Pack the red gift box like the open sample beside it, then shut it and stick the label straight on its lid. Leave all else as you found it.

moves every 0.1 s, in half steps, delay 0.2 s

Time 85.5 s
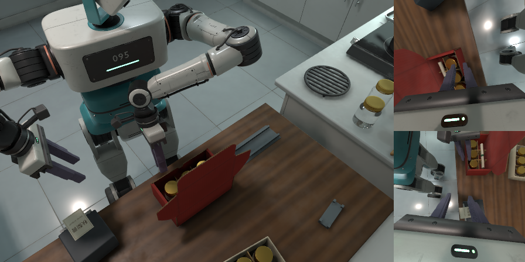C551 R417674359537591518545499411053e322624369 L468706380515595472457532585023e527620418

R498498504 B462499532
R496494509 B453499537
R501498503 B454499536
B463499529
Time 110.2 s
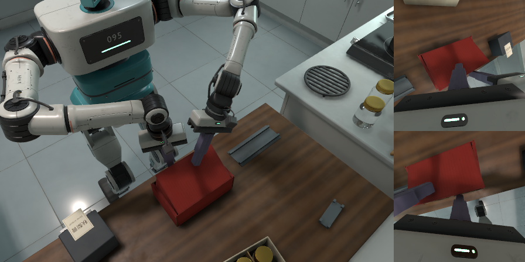C551 R476708382509600500402509480000e397630364 L494697378468588465417456467000e534622473

R497516501 L497510505
R495512506 L498510504
R488502514 L496510503
R486492520 L496512504
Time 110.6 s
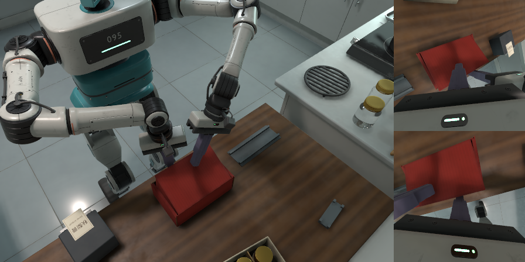C551 R475711382509600500402509480000e397631364 L494699379468588465417456466000e534623473

R485486522 L495516506
R488486516 L495518506
hold
R499498502
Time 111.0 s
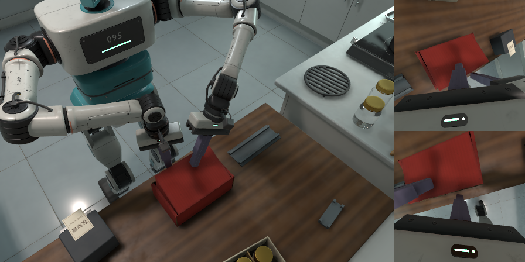C551 R472709386509600500402509480000e395629363 L493702379468588464417456467000e534623473

hold
hold
R488494501 L496514503
R475488501501500498510 L495524506
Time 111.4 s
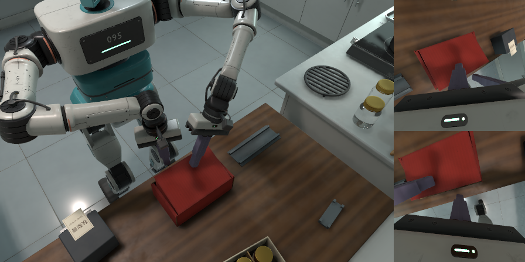C551 R472709387509600500402509480000e395629363 L493702380468588464417456467000e534623473

R470486498505504489506 L495528506
R469486496510508480508 L496526504e499504497
R470486492513510473500e403508483 L496528503
R475486492516512472506 L496528503
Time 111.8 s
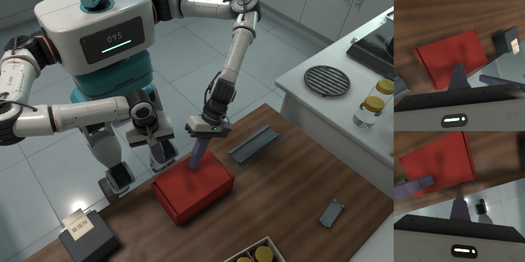C551 R466706386517599503403517484004e384629360 L492708381468588464417456467000e535625473

R476486490517514470500 L497526501
R476488490515514470503 L500524500
R476486490515514470500 L500514500
R477486488515512470503 L500508500
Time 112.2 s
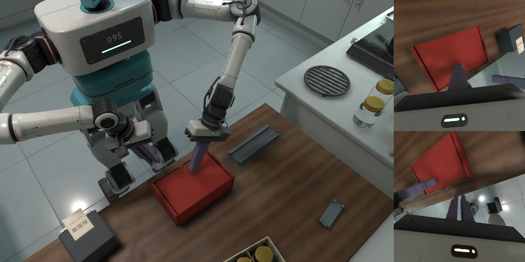C551 R460703384539591511408540496012e361633359 L492712381468588464417456467000e535627472

R478484487515512470500 L508492497504498497500
R477482488515512470504 L516474495505496494500
R474482489515514470500 L538460487508492484500
R474482489515514470503 L551454483513490478500
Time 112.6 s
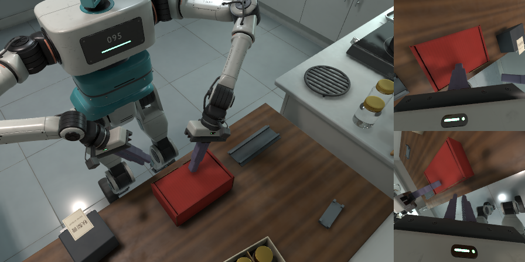C551 R454699381563576516422562512019e340639364 L494709380471590466416460464000e534625472

R475482488515512470500 L558454482515488474500
R475482488515512470503 L557458484515488474500
R473482487515512470500 L546464487512490479500
R471482486515512470503 L532474489510492485500
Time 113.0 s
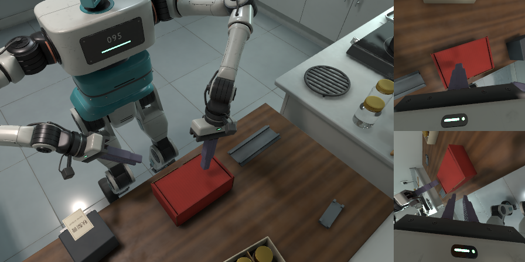C551 R449695379578560516438574525025e323642374 L505700377489596474414478454000e527616466

R467486481510514471500 L516486495
R461490479505516476500 L505496498
R456494476501518480500
R449498472495520482500
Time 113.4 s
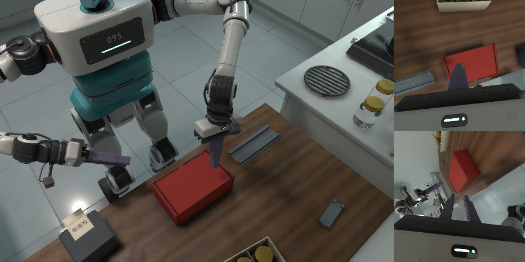C551 R442692375591541511458583537028e311642385 L509697376496597478414485450000e524613463

R441504466491522487500
R436508462487524491500
R430512461480526495500e458516580 Le500500500
R424516460479528498500e458528593 Le500500500
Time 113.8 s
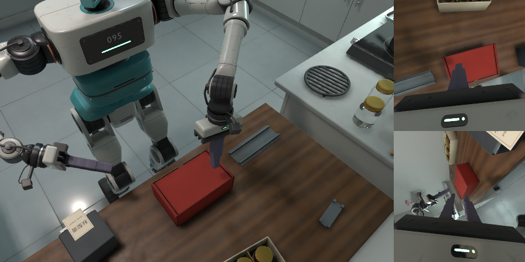C551 R429693368595532493473588538028e302639398 L509697376496597478414485450000e524614463

R422518459478528500500
R420520458478528500500
R418520457478528500500 L500500500501500498500
R422518459478528500500 L500500500
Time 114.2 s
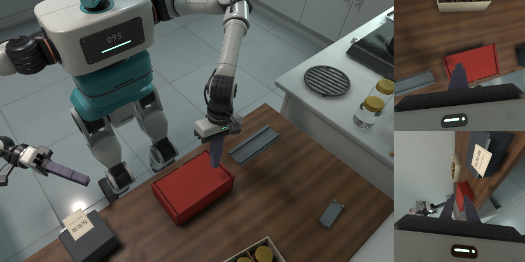C551 R412697359591527468481594527028e294646419 L509697376496597478414485450000e524614463

R436514466482522500500
R455510478488516501500
R475506488
R491502496497502501500
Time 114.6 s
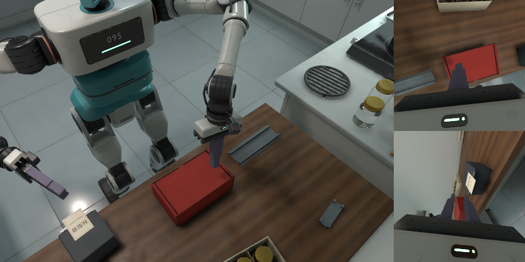C551 R398700352584522450485597518028e294655435 L509697376497598478414486450000e524613462

hold
hold
hold
Re498492495
Re498488490
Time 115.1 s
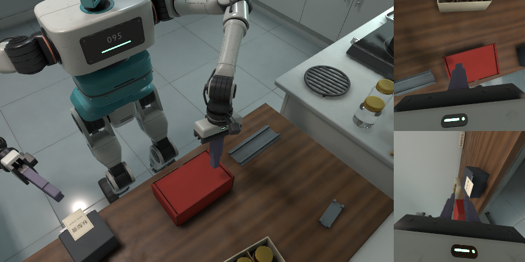C551 R397700351583522449485597516028e294656436 L509697376497598478414486450000e524613462

Re496484489
Re497486487
Re496482485
Re497480483
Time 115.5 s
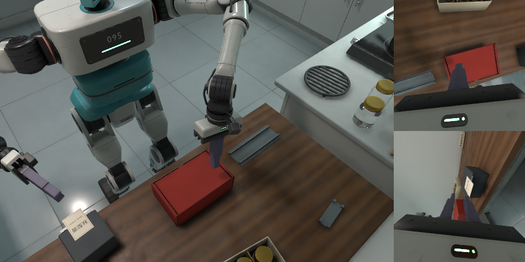C551 R397700351583522449485597516028e293653434 L509697376497598478414486450000e524613462

Re498482486
Re498482486
Re500482482
Re500482482
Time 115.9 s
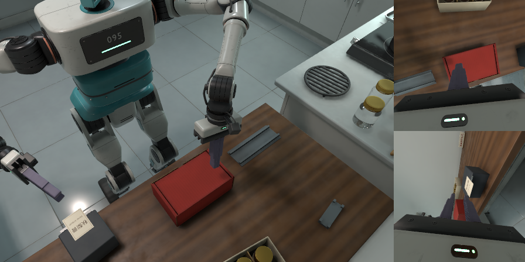C551 R397700351583522449485597517028e293649430 L509697376497598478414486450000e524613462

R500500500e502480479
Re500474478
Re503478477
Re501474476
